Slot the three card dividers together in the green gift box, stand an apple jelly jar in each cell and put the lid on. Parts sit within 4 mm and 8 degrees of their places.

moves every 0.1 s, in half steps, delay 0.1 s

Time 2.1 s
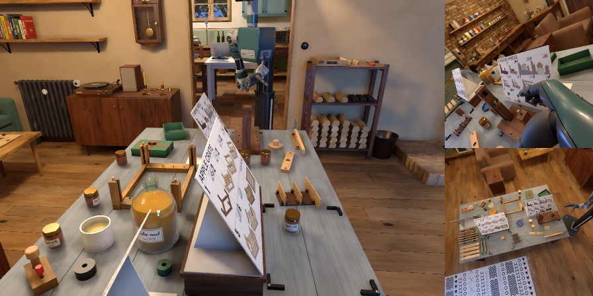C524 R553593697524535410403500474096t515488623i521606624m504606625r487607622l472604602e541614817

hold
R501504498
R501516498e500516500
R500532500e500534500
R500548500e499546502
R500556500e498546503
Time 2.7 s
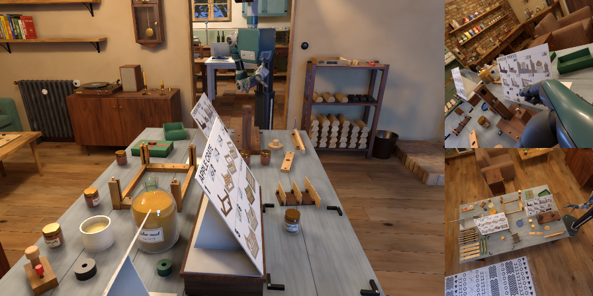C524 R553596697524535410403500474096t515488623i521606624m504606625r487607622l472604602e541617817

R501556498e498546503
R501548498e500544500
R500544500e500544500
R500544500e500544500
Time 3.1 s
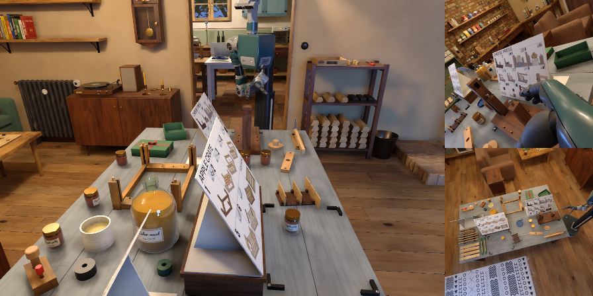C524 R553607697524535409403500474096t515488623i521606624m504606625r487607622l472604602e540626818

R500542500e500544500
R501542498e501544498
R501540498e502544497
R501530498e503544495
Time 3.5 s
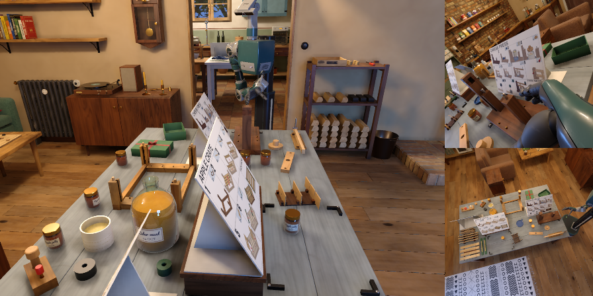C524 R553616697524535409403500474096t515488623i521606624m504606625r487607622l472604602e540635818

R500514500e503526495
hold
hold
hold
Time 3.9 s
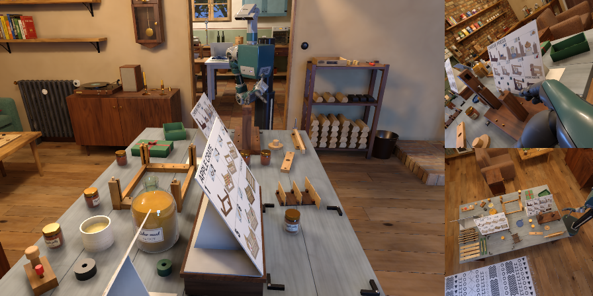C524 R553620697524535409403500474096t515488623i521606624m504606625r487607622l472604602e541641817

hold
hold
B498503501
B495508502
B491516504
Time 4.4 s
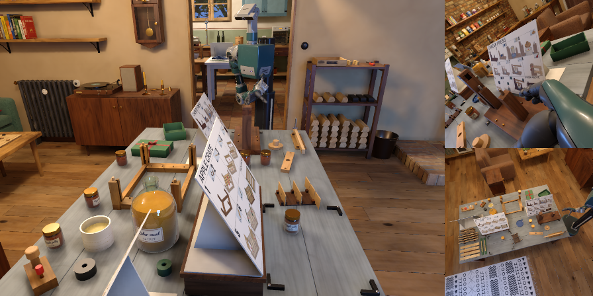C524 R554620697524535410403500474096t515488623i521606624m504606625r487607622l472604602e541641817

B487523506
B483530508
B479536510
B476542511
